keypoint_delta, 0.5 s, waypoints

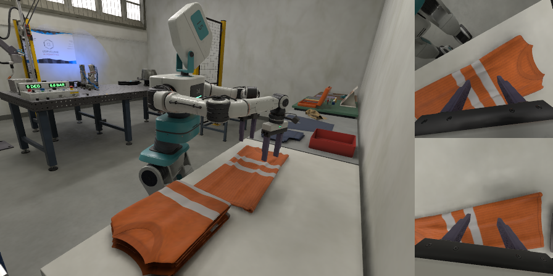R 315 405 921, 0 100 1, -79 0 -61, 78. L 247 406 1174, 1 100 1, 79 -1 61, 78. Base. Camera 1349, 2 34 94, 100 -5 0

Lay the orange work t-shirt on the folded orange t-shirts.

R529561561476499520522499477 L415559420474501521523500477 B500500500
